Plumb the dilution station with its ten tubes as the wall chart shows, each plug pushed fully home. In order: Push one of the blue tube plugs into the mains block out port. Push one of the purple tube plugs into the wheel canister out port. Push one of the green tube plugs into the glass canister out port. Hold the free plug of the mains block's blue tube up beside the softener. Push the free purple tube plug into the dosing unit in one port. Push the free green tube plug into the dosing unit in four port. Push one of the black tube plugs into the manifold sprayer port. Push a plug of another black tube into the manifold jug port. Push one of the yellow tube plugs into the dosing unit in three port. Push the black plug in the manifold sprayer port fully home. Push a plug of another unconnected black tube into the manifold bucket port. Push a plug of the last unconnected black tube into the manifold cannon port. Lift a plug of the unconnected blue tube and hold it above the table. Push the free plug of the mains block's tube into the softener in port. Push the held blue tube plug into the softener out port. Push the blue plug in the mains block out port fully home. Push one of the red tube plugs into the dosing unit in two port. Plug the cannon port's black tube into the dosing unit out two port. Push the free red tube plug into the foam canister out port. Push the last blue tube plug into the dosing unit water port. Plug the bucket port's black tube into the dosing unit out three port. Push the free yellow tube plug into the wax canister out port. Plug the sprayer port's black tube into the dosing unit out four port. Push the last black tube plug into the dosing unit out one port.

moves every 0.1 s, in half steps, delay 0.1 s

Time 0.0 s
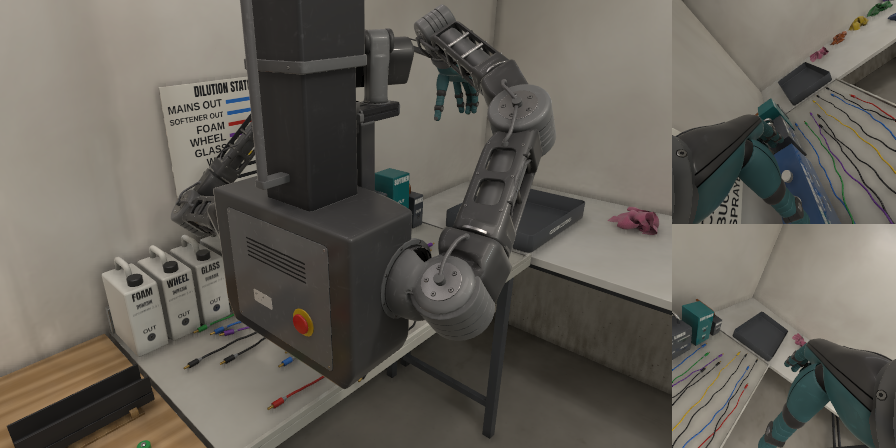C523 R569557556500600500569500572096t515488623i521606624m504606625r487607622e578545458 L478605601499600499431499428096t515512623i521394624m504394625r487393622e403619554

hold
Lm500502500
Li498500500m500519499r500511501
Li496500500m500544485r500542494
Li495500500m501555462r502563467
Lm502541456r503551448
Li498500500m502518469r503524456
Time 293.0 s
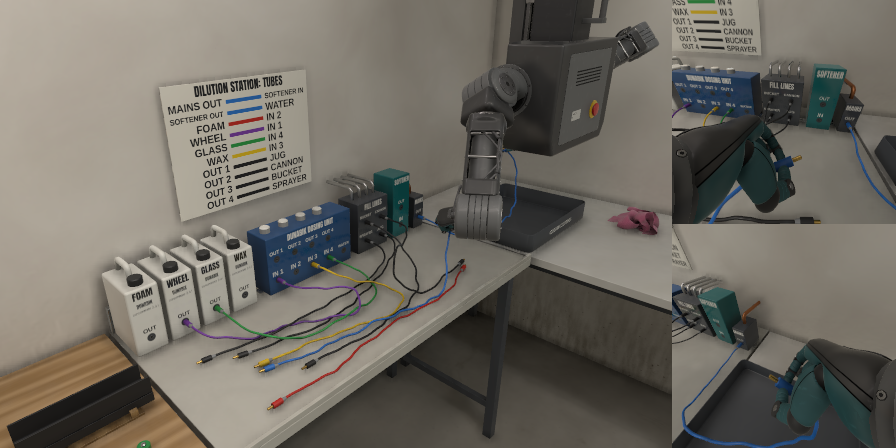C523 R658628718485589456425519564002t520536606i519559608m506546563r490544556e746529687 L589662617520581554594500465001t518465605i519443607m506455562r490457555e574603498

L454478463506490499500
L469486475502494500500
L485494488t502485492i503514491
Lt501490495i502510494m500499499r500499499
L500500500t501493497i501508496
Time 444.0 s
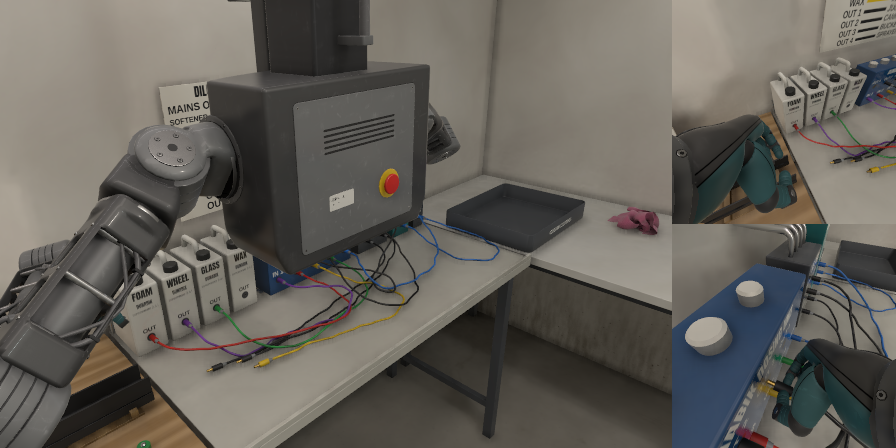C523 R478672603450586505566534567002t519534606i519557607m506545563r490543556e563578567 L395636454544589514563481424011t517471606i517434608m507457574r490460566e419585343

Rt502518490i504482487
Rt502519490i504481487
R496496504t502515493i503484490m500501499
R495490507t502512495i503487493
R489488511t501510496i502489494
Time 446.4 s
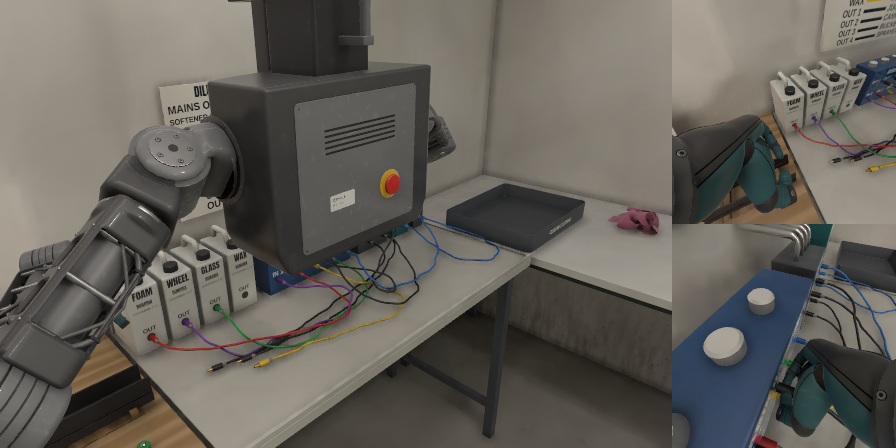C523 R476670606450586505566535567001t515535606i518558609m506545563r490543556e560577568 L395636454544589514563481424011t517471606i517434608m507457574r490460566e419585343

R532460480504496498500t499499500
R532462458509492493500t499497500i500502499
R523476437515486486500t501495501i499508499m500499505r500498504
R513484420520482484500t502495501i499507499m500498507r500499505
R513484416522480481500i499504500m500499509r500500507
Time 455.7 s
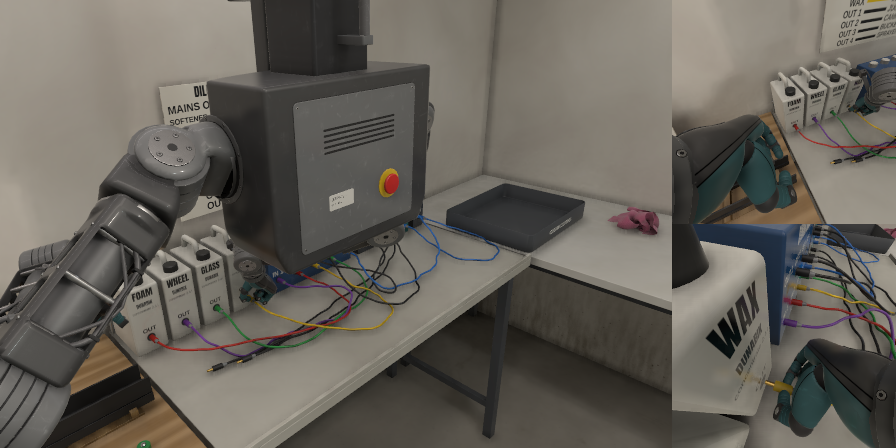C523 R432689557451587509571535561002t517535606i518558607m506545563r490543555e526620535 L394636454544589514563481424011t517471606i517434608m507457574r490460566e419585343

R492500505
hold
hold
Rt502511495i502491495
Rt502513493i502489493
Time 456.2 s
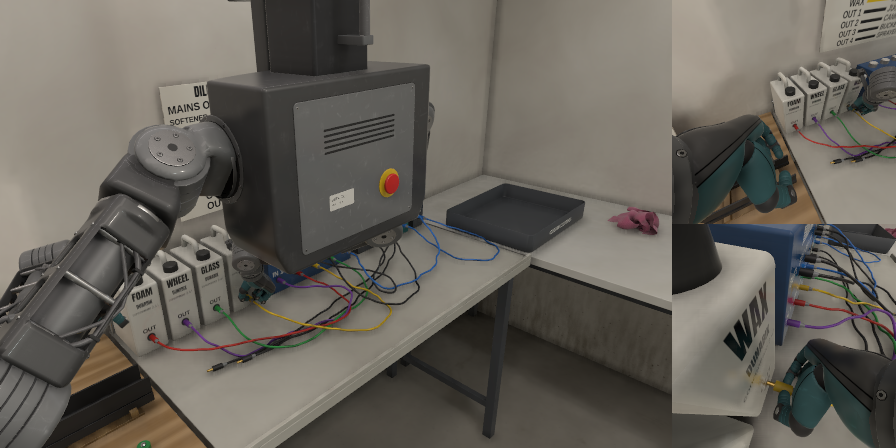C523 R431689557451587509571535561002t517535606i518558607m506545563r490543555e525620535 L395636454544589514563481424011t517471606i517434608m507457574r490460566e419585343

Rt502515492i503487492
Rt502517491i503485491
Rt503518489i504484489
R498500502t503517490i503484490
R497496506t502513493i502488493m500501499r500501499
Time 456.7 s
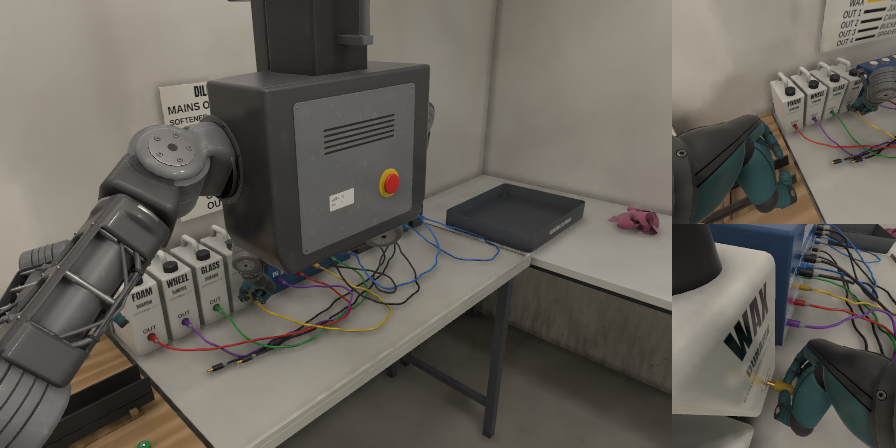C523 R431689557451587509571535561001t517535605i519558607m506545563r490543555e525620535 L395636454544589514563481424011t517471606i517434608m507457574r490460566e419585343

R493492511t502509496i502492496
R485490514t502511494i500489493e491494511
R477488515t503513493i498487492r500500501e485492512
R480490516t504515491i501485490m500499501
R484494516t505517490i504484489
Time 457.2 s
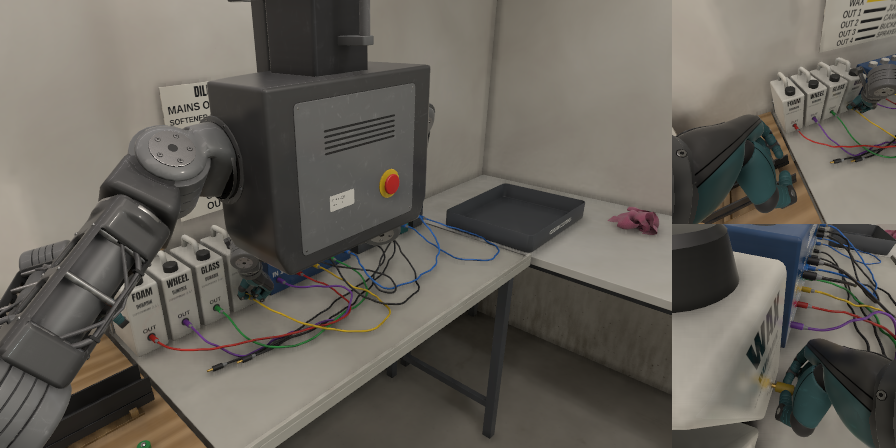C523 R430688559451587508572534561001t515536605i518558607m506546562r490544555e523619536 L395636454544589514563481424011t517471606i517434608m507457574r490460566e419585343

R482494518t505518489i504482488
R482492518
R480490520
R480490518502500502500
R484488516502500504500
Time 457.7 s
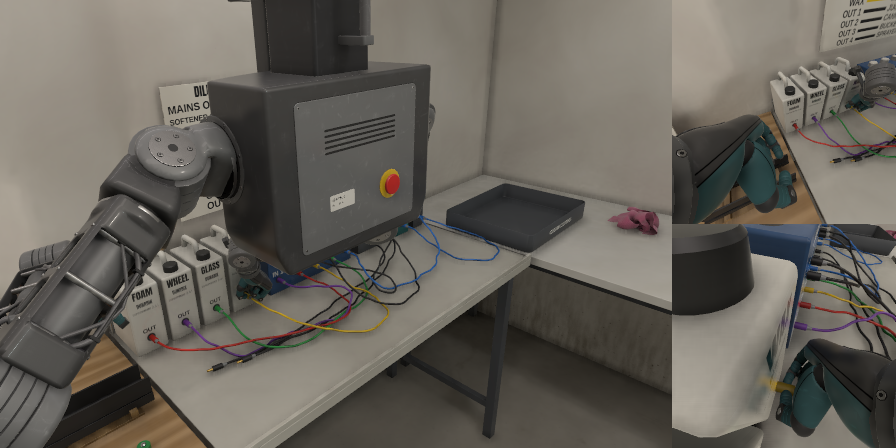C523 R429688560451587508572534561001t515536605i518558607m506545563r490544555e521619536 L395636453544589514562481424011t517471606i517434608m507457574r490460566e419585343

R484490516502500504500
hold
hold
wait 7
R497488506t503510495i502490495
R510486499t499500500i500499500
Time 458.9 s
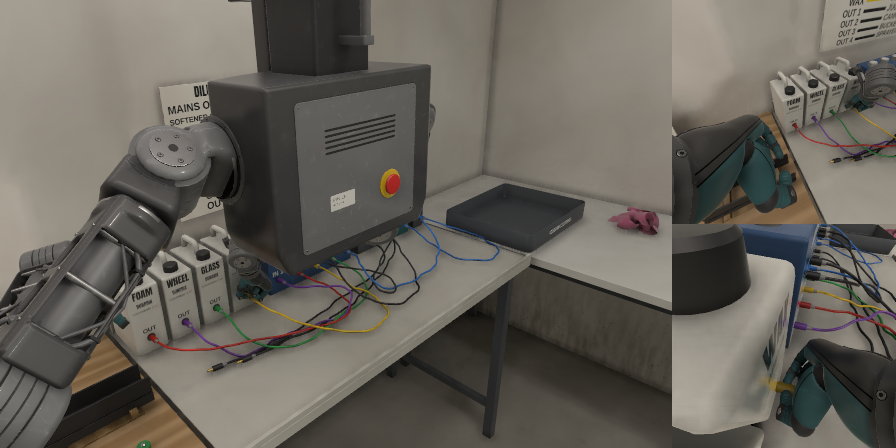C523 R428688560451586509572534561001t515536605i518558607m506545563r490544555e521619536 L395636453544589514562481424011t517471606i517434608m507457574r490460566e419585343

R523472491502498500500t500498500i500502499
R534460482504496498500t500496500i500504499
R531464468509490491500t500494502i499506500m500499503r500499502
R518472462516484484500t501495501m500499507r500497506
R507478457520478480500t502497500m500498507r500497506e491496505
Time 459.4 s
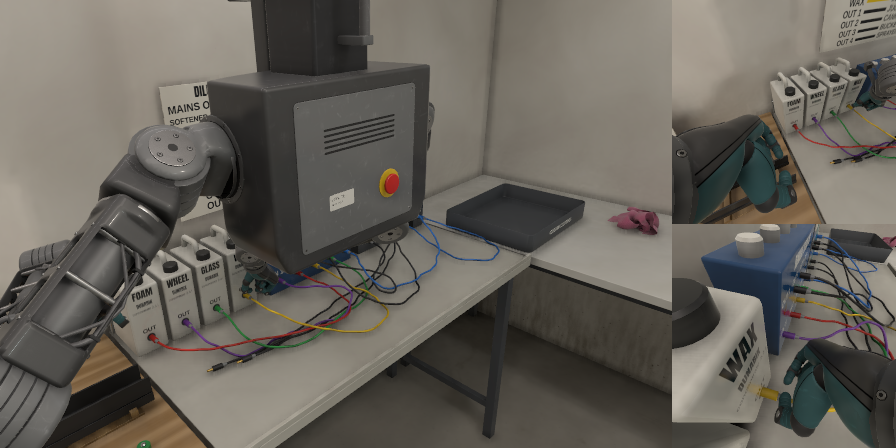C523 R434681557452587511570531565007t515532606i518562608m506544563r490544556e529619537 L395636454544589514562481424011t517471606i517434608m507457574r490460566e419585343

R507480455522476479500m500500506r500498507
R509480457522476481500m500500505r500499505
R507484455518476482500
R503490451515472486500
R496496450509468493500r500500501
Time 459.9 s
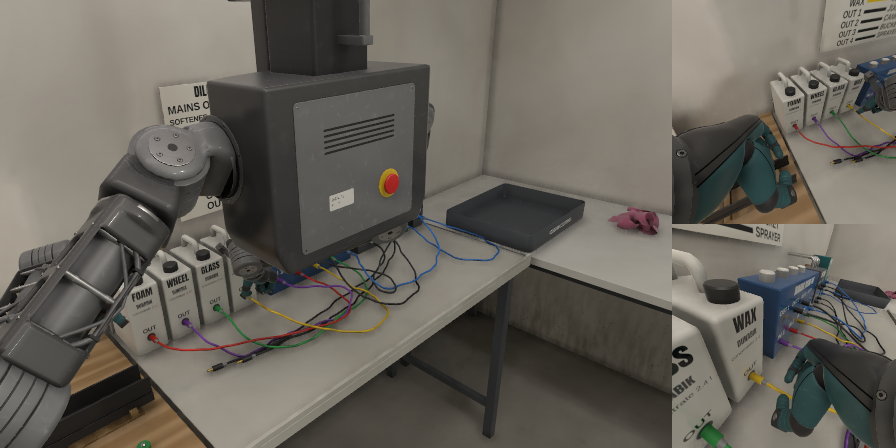C523 R437676545464592519557505582010t517529606i517565608m506543573r490540565e526619537 L395636454544589514563481424011t517471606i517434608m507457574r490460566e419585343

R494502448504464498500
R492504449500462498500m500500501e508494513
R492504447500462500500e506492515
R492504449500462500500
R490506447498460500500
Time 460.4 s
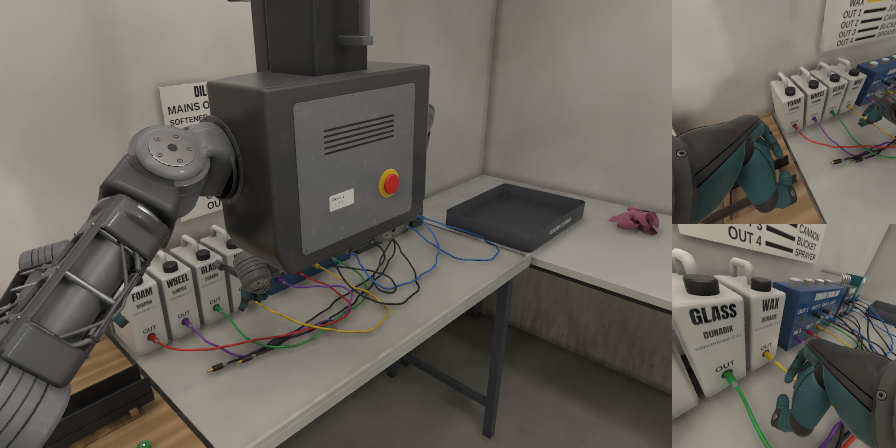C523 R435676531463592512528499596010t517529606i517565608m506543574r490540566e527618539 L394636454544589514563481424011t517471606i517434608m507457574r490460566e419585343

R490506447498460500500
R490504449500462500500
R490506447500462500500
R490510447498462500500e497492510
R490514451498462500500e495492513
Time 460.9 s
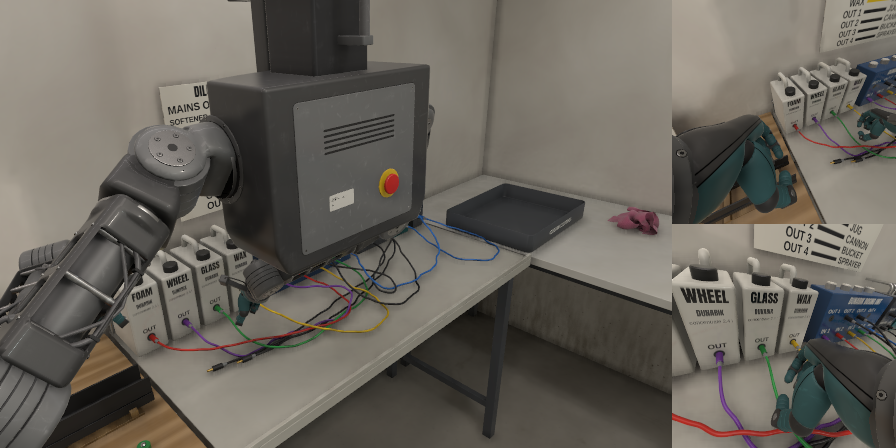C523 R432678517461592498493499600010t517529606i517565608m506543574r490540566e528617541 L395636454544589514563481424011t517471606i517434608m507457574r490460566e419585343

R491518459500464500500e495494511
R492522461500468500500e497496506
R492528463500468500500e494496505
R492530465498468500500e494496505
R494532466498470500500e492498503
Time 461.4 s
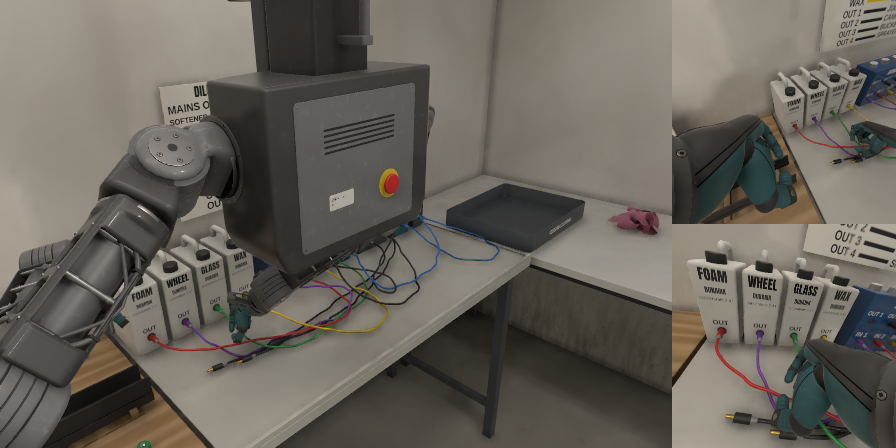C523 R430682506464592487465500594010t517529606i517565608m506543574r490540566e527616542 L395636454544589514563481424011t517471606i517434608m507457574r490460566e419585343

R494532468498470500500e490498501
R495528474500476500500e490498501
R496518482500484500500
R497508490500490500500
hold
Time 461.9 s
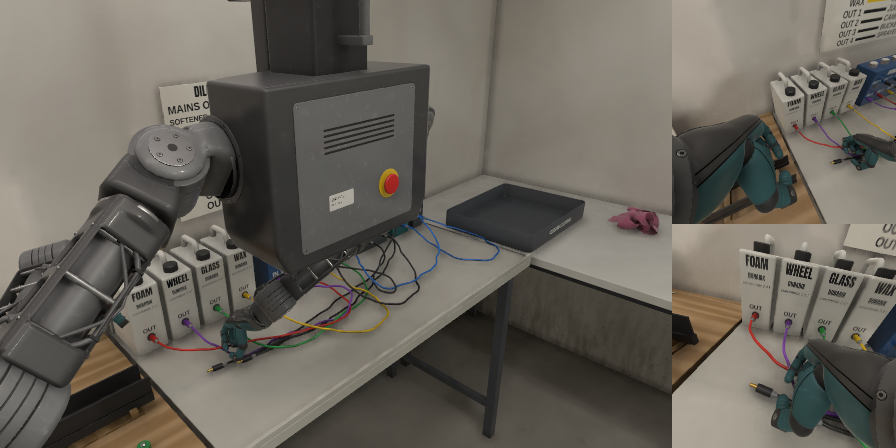C523 R429690497469592478442500581010t517529606i517565608m506543574r490540566e524615543 L394636454544589514563481424011t517471606i517434608m507457574r490460566e419585343

R500500500
hold
hold
hold
R486508498498506502500
R473518493498510502500
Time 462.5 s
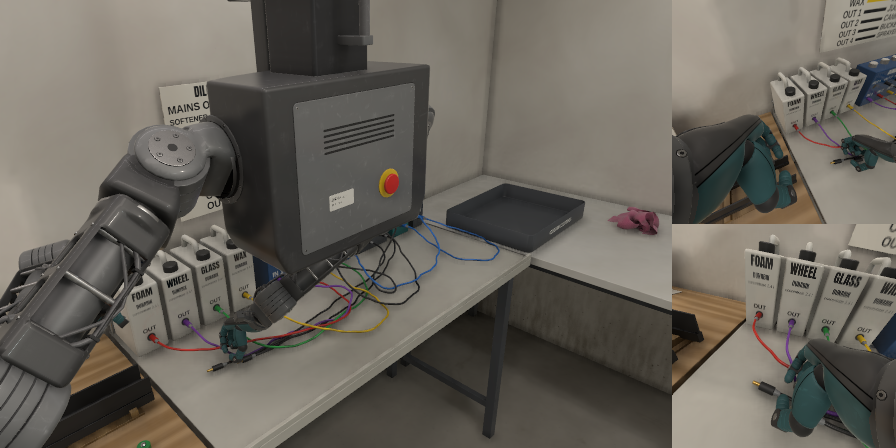C523 R428691497469592477440500580010t517529606i517565608m506543574r490540566e524615543 L395636454544589514563481424011t517471606i517434608m507457574r490460566e419585343

R469528489498508502500
R475534491498508500500
R487536495
R494530499500502500500
R498518502
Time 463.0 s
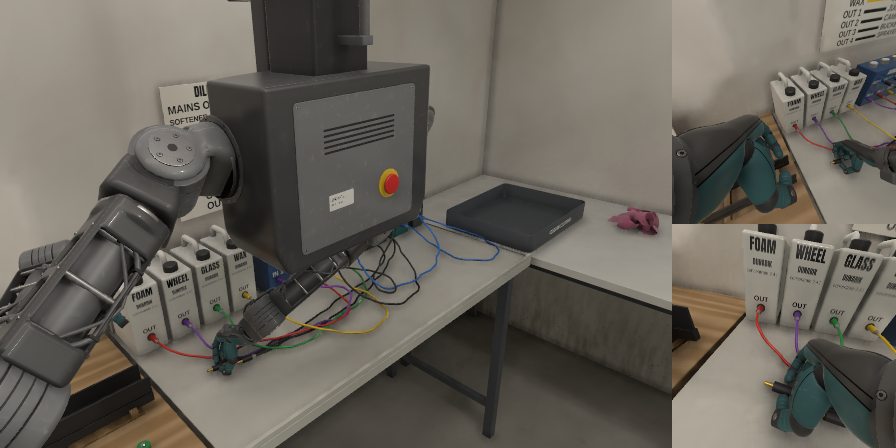C523 R422699495466591478446501584010t517529606i518564607m506543574r490540566e519619535 L394636454544589514563481424011t517471606i517434608m507457574r490460566e419585343

R502514502t500504501i500496501
hold
hold
R504514500t499503501i500496501
Rt499498501i500496501e494498503
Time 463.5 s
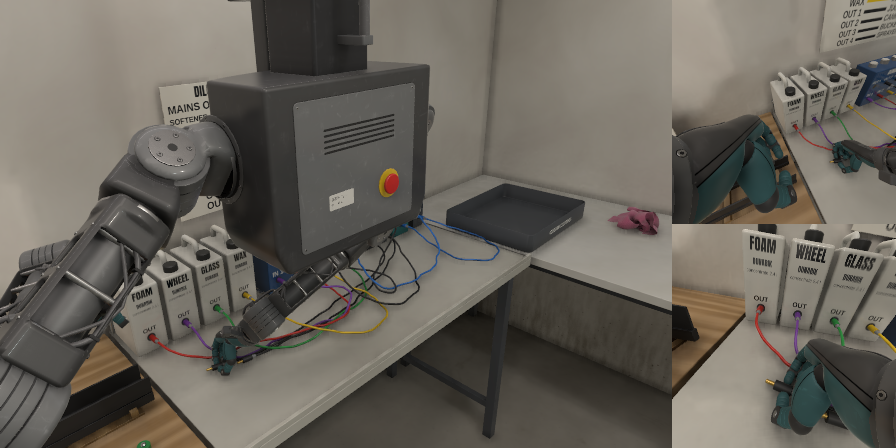C523 R422699495466591478446500584005t518532606i518561607m506543574r490540566e519619535 L395636454544589514563481424011t517471606i517434608m507457574r490460566e419585343

Ri500496501
Rt500503499i501497499
Rt501512495i502490495m500500497r500501498
Rt502520491i504484490r500500497
Rt502521489i504482489m500500497r500500497
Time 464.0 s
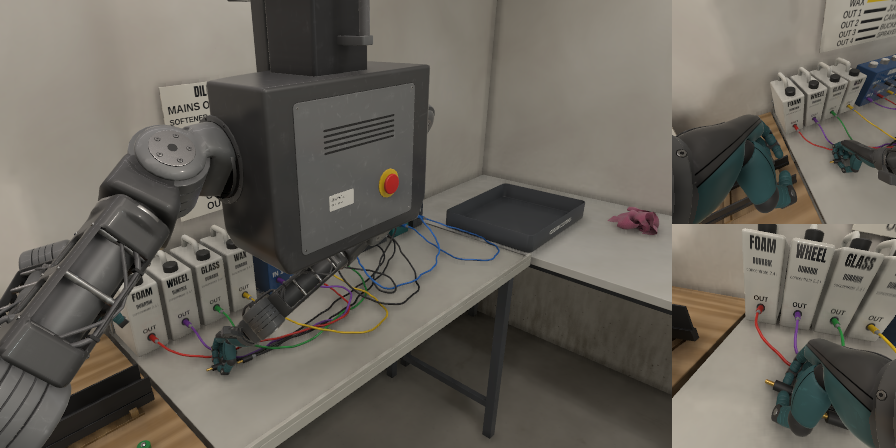C523 R422699495466591478446500584002t519534605i519557606m506543573r490540565e518619535 L394636454544589514563481424011t517471606i517434608m507457574r490460566e419585343

R506508497m500500497r500500497
R506492497m500500497r500500497
R504474500t502520489m500500497
R502454504500506500500t502520488i504481488m500500497r500500497
R503446510500512500500t501517491i503484491m500500497
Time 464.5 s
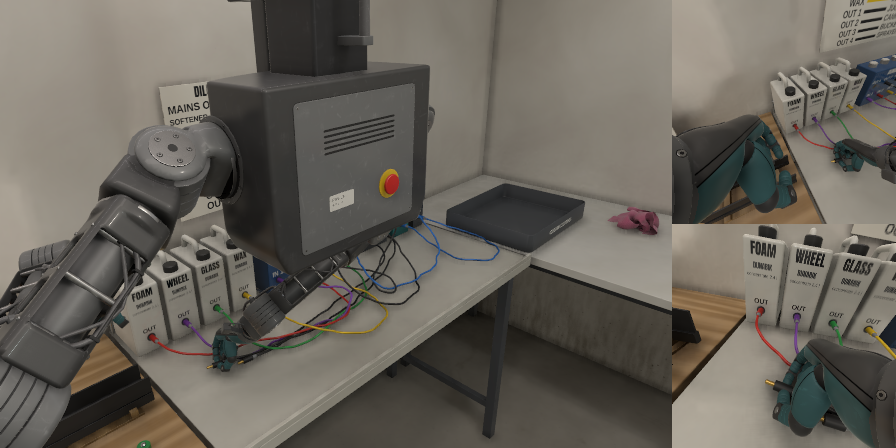C523 R422695495466592478446500584000t518535606i519557607m507543568r490540561e519619536 L395636454544589514563481424011t517471606i517434608m507457574r490460566e419585343

R508452515500522500500t501513494i503488494m500500497r500501497e505498506
R511460523502532498500t501512494m500500497r500501497
R513464529502538498500t501511495i502489494
R520468532502538498500t502513493i503487492m500501498r500501498
R525474540502538500500t502516492i503485491r500501499
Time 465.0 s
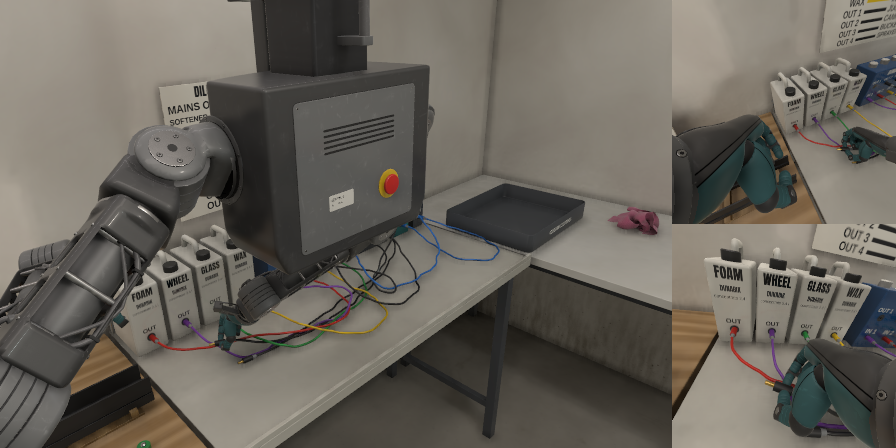C523 R425684501463592488469500595001t517535606i518557608m507543564r490541556e521619536 L394636454544589514563481424011t517471606i517434608m507457574r490460566e419585343

R525474543500538500500t501512494i502489493m500501499r500502499e514502496
R527476543500538500500t501510495i502490494m500501499e512502499
R527476543502538500500e512504497
R527476543502538500500e511504493
R527476543500538500500e509504493
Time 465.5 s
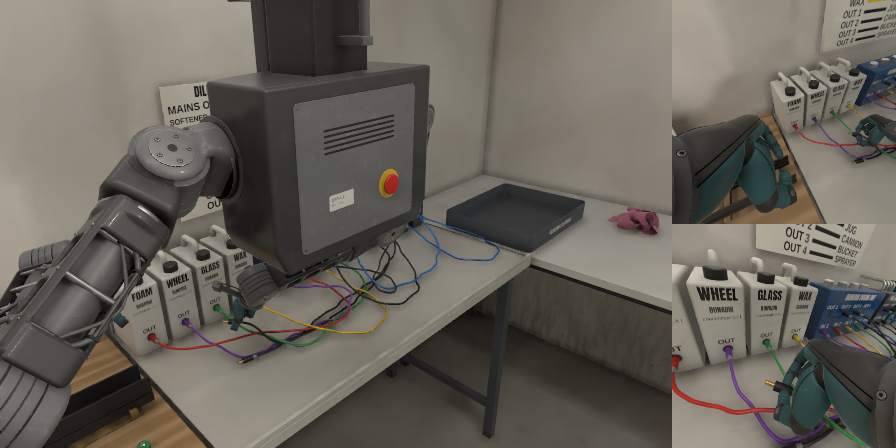C523 R432677513461592502504500600002t517535606i518557608m507545562r490543555e525620535 L394636454544589514563481424011t517471606i517434608m507457574r490460566e419585343

R527476543500538500500e508504495
R527476543502538498500m500500501e506504495
R529476545502538498500e508502495
R531476547500538500500e519508486
R540478554500538500500t501511494i502489493e533514474
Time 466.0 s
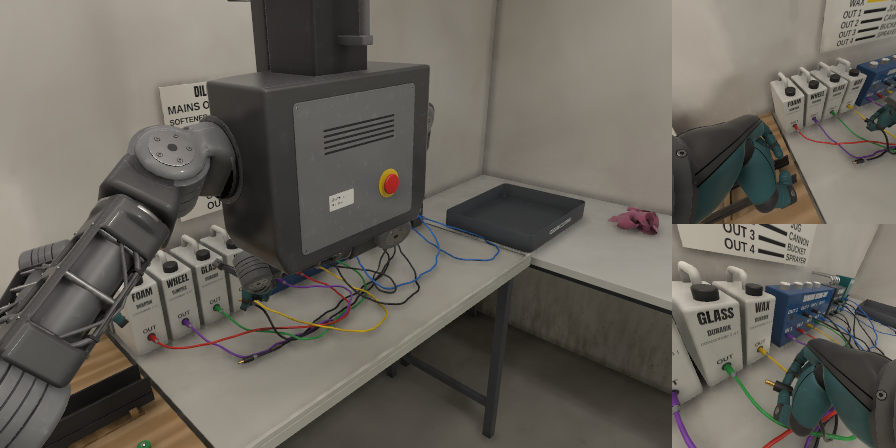C523 R439671523464592514535500594002t517535606i518557608m507545563r490543555e528621534 L394636454544589514563481424011t517471606i517434608m507457574r490460566e419585343

R547478557500538500500t501510495i502490494e542516463
R555480562502536500500t502512494i503488493e550516458
R562480568502536500500t501510495i502490494e553516452
R569482573502534498500t501512494i502488493e553514448
R573482574502534498500t502515493i501486491e548510444
